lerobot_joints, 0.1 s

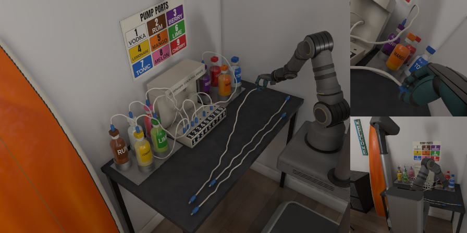R joints 27 24 -14 121 -67 -32 62, 477 -217 141, 29 13 -95, 92 -33 24, 8, tips 13 29 105, 20 48 105, 4 50 106. Torso joints 578. Base. Camera -150 1048 1072, 56 -55 -62, -75 -65 -11
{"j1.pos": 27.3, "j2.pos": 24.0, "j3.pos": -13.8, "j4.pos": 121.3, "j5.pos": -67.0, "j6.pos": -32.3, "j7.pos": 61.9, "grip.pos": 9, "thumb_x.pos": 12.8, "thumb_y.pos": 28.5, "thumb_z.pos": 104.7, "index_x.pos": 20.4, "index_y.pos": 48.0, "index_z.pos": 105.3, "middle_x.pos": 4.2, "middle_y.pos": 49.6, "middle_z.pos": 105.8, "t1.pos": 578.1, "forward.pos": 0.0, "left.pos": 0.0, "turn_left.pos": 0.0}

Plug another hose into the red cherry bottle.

{"j1.pos": 32.4, "j2.pos": 31.0, "j3.pos": -9.6, "j4.pos": 108.8, "j5.pos": -63.3, "j6.pos": -43.2, "j7.pos": 77.4, "grip.pos": 0, "thumb_x.pos": 14.8, "thumb_y.pos": 50.1, "thumb_z.pos": 95.7, "index_x.pos": 18.3, "index_y.pos": 38.9, "index_z.pos": 101.8, "middle_x.pos": 4.5, "middle_y.pos": 37.8, "middle_z.pos": 100.7, "t1.pos": 578.1, "forward.pos": 0.1, "left.pos": 0.0, "turn_left.pos": 0.0}
